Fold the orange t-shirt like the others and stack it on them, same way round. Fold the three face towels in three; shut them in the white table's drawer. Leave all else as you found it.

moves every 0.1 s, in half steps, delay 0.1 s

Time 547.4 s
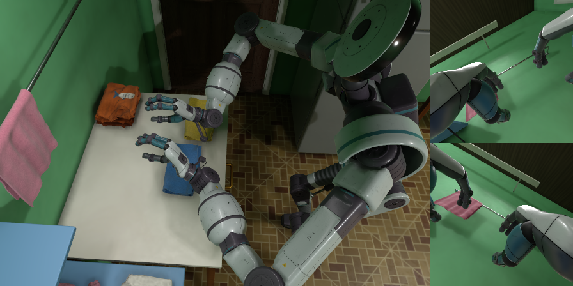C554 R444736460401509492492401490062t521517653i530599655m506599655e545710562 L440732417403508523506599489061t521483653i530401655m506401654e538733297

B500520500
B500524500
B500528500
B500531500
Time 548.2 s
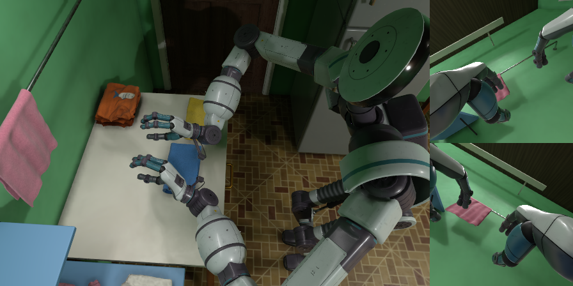C554 R442736436401509492492401490062t521517653i530599655m506599655e543710540 L438732393403508523506599489061t521483653i530401655m506401654e536733275

B500539500
B500539500
B500538501
B500537501
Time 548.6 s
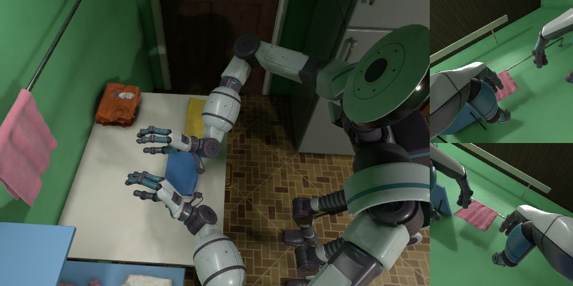C554 R441736420401509492492401490062t521517653i530599655m506599655e542710524 L437732377403508523506599489061t521483653i530401655m506401654e535733259

B500535500
B500533500
B500530500
B500527500
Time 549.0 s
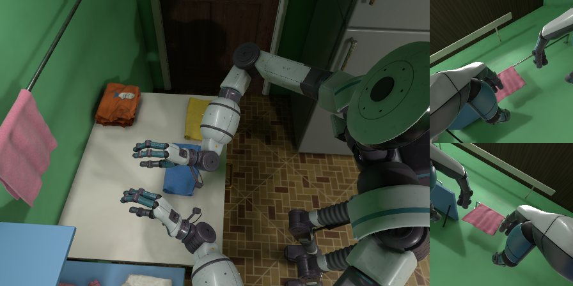C554 R439736403401509492492401490062t521517653i530599655m506599655e540710506 L435732361403508523506599489061t521483653i530401655m506401654e533733240

B500523500
B500519500
B500515500
B500510500
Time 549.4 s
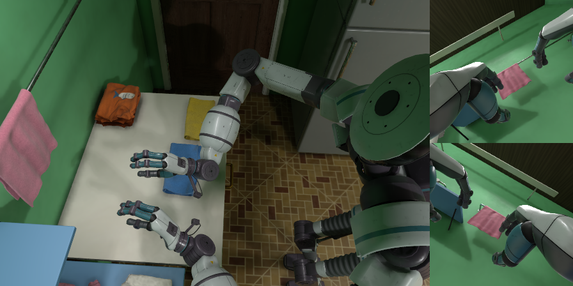C554 R439736395401509492492401490062t521517653i530599655m506599655e539710497 L434732352403508523506599489061t521483653i530401655m506401654e532733232

B500506500
hold
hold
hold
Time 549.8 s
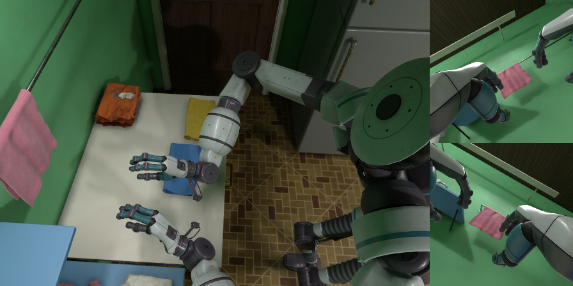C554 R438736394401509492492401490062t521517653i530599655m506599655e539710496 L434732351403508523506599489061t521483653i530401655m506401654e532733230

hold
hold
R489496499501500504500 L487496499501500504500
R475490500501500510500 L475492500501500510500
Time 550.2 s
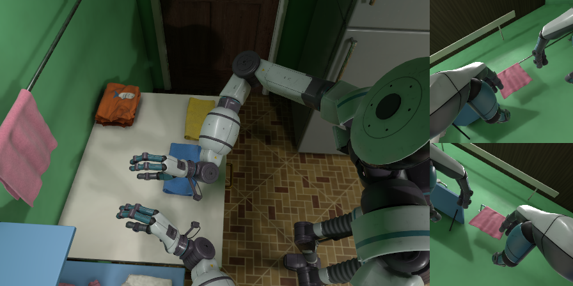C554 R438736394401509492492401490062t521517653i530599655m506599655e539710496 L434732351403508523506599489061t521483653i530401655m506401654e532733231

R459486501500500516500 L459486501500500516500
R450484499501500520500e471504468 L449484501503502520500
R442480501502502524500e465502462 L440478501504502522500e470498535
R438476500503502526500e464504458 L438476502502500524500e465496540
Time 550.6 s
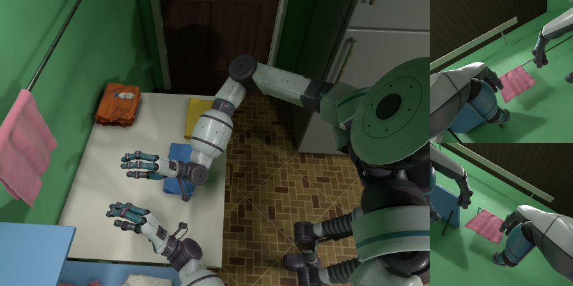C554 R428731394400494492507401489062t521517653i530599655m506599655e533711489 L424728351403494524491599491061t521483653i530401655m506401654e527734237

R436476502503500526500e466508457 L436474502503500526500e464496545
R437476504503500526500e467508455 L437478504503500526500e462500552
R438472506503500526500e467506453 L435474505503500526500
R438472506502502524500e466506449 L438476506503500526500
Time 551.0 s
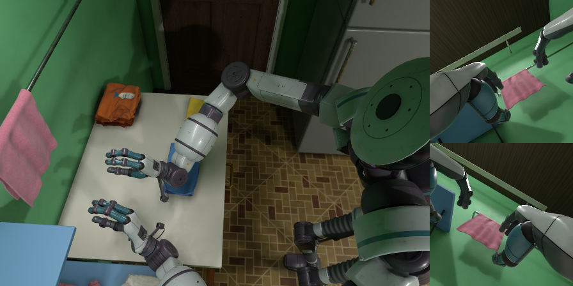C554 R415726394404475492526404487062t521517653i530599655m506599655e526713480 L410722352406475524472596493061t521483653i530401655m506401654e519734247

R441474505502502524500e465508445 L439476506502498524500
R447476504502500522500e469510446 L445478504502498522500
R458480505501500518500e475506453 L457480503500500516500
R470484504499502513500 L469484502501500512500
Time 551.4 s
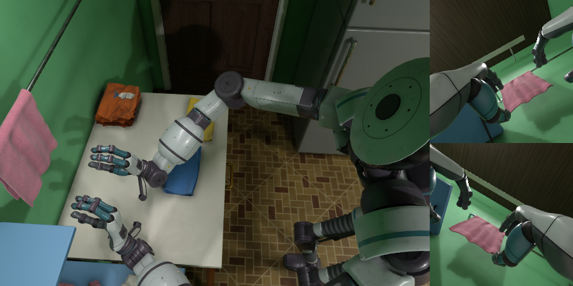C554 R403720396409459491542410486062t521517653i530599655m506599655e519714469 L399716353412459524457590494061t521483653i530401655m506401654e512732260

R485494500500502506500 L484492502
R496498499 L494498502501498502500
hold
hold
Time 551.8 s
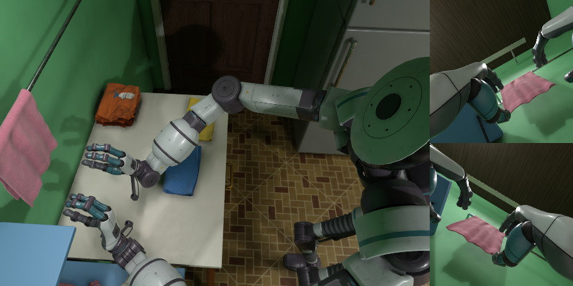C554 R402719396410457492544411486062t521517653i530599655m506599655e518715466 L397715353413457523454589494061t521483653i530401655m506401654e511732263

R494496502500500500500 L496496499
R486492502501500502500 L488494501501500502500
R478486504 L480490501
R472484505501500502500 L476490502501500502500
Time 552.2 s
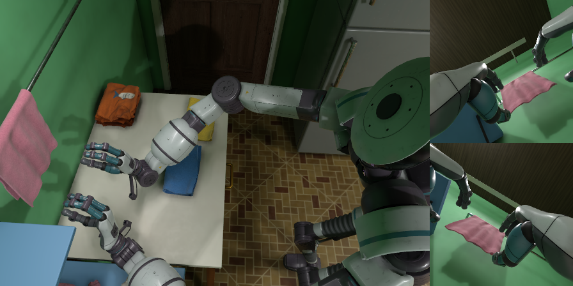C554 R399717396411456492545412486062t521517653i530599655m506599655e517715464 L395714353413456523453588494061t521483653i530401655m506401654e510732265

R470480506501500504500 L472484503501500504500
R468480502 L470484504
R466480505499500502500 L466484503501500502500
R466478505499500502500 L466486503501500502500
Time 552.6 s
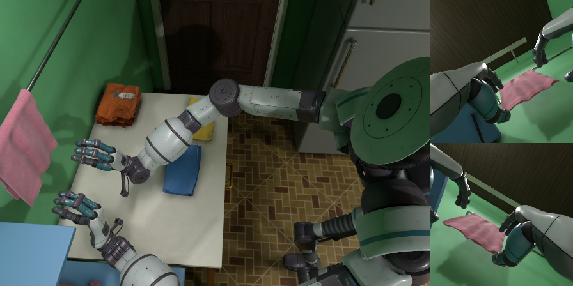C554 R393714397412454492547413485062t521517653i530599655m506599655e515714461 L390711354414454523452587494061t521483653i530401655m506401654e507731269

R466480503501500502500 L466484503501500502500
R466480505501502502500 L466482505501500502500
R466482503501502502500 L464484503501500502500
R466484503501500502500 L464488503
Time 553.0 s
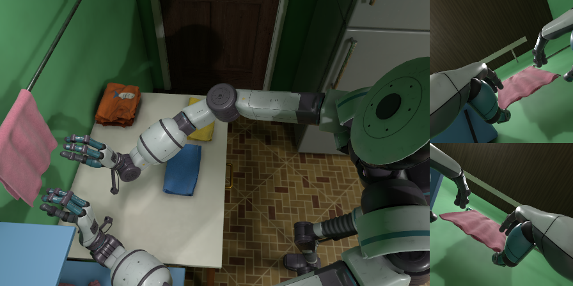C554 R386710398413452492549414485062t521517653i530599655m506599655e513714454 L382707355415452523450586495061t521483653i530401655m506401654e504729277

R466486503 L461488502501498502500
R466486505499500502500 L464484503
R472482503 L468482504
R482480501 L476480502500500500500
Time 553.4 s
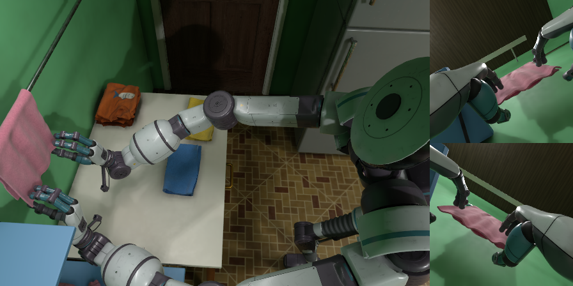C554 R378707399414450491550415485062t521517653i530599655m506599655e510715446 L375704355416451523448585495061t521483653i530401655m506401654e501726287

R490478501e495482497 L488478501
R496480499 L496480501
R499488498 L500490500
hold
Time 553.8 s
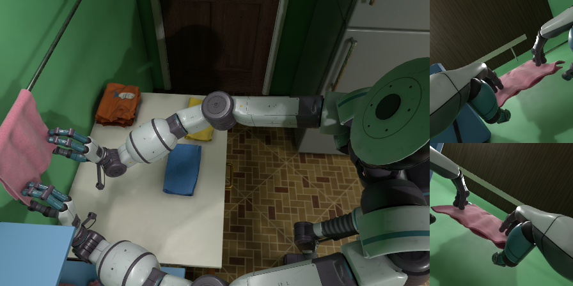C554 R377702398414450492550415485062t521517653i530599655m506599655e508712443 L372700356416451523448585495061t521483653i530401655m506401654e499724290

hold
hold
hold
hold
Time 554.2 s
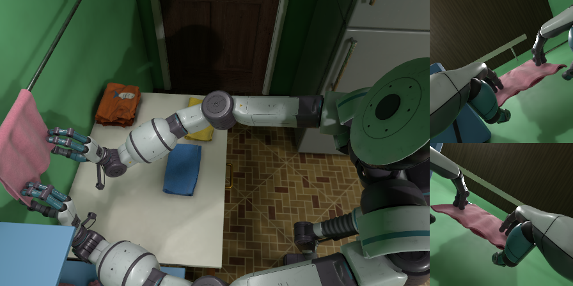C554 R376702399413451492550415485062t521517653i530599655m506599655e508712443 L372700356416451523448585495061t521483653i530401655m506401654e499724290

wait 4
Rt500505500i500497500m500497500 Lt500495500i500503500m500503500
Rt500507500i500495500m500495500 Lt500494500i500505500m500504500
Ri500495500m500495500 Lt500494500i500505500m500504500
Rt500504500i500494500m500495500 Lt500496500i500505500m500504500
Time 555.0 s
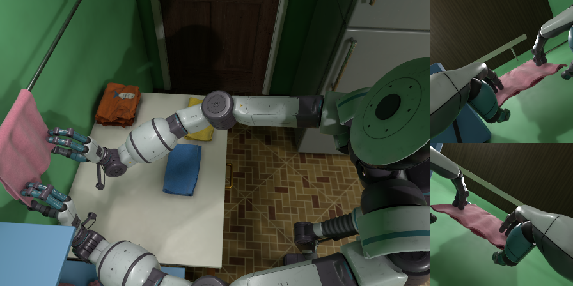C554 R376702399413451492550415485053t521522653i530596655m506596655e508712443 L372700356416451523448585495054t521478653i530405655m506404654e499724290

Rt500503500i500494500m500495500 Lt500496500i500505500m500504500
Rt500503500i500494500m500495500 Li500505500m500504500
Rt500503500i500493500m500495500 Lt500497500i500505500m500504500
Rt500503500i500493500m500495500 Lt500496500i500505500m500504500
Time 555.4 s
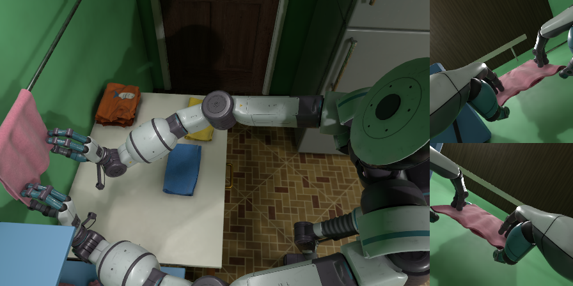C554 R376702399413451492550415485044t522525653i530590655m506590654e508712443 L372700356416451523448585495045t522475653i530410655m506409654e499724290

Rt500504500i500493500m500495500 Lt500496500i500505500m500504500
Rt500504500i500493500m500495500 Lt500496500i500505500m500504500
Rt500504500i500493500m500495500 Lt500496500i500505500m500504500
Rt500504500i500493499m500495500 Lt500496500i500505500m500504500
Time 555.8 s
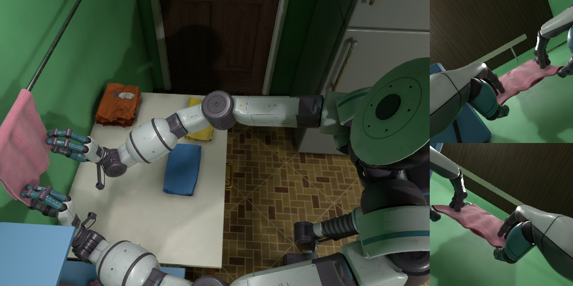C554 R376702399413451492550415485031t522530653i530580655m506583655e508712443 L372700356416451523448585495034t522470653i530417655m506414654e499724290

Rt500504500i500493499m500495500 Lt500496500i500505500m500504500
Rt500505500i500494500m500495500 Lt500496500i500505500m500504500
Rt500505500m500495500 Lt500496500i500505500m500504501
Rt500505500i500495500m500495500 Lt499495500i500505500m500504501
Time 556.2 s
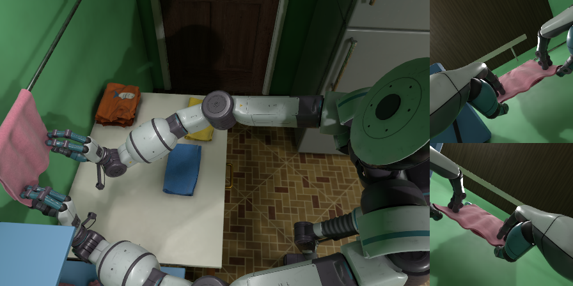C554 R376702399413451492550415485021t522534653i530572655m506578655e508712443 L372700356416451523448585495025t522466653i530422655m506419654e499724290

Rt499505500i500494500m500495500 Lt499495500i500506500m500505500
Rt499505500i500494500m500495500 Lt500495500i500506500m500506500
Rt500505500i500494500m500495500 Lt500495500i500506500m500506500
Rt500505500i500494499m500494500 Lt500495500i500506500m500505500
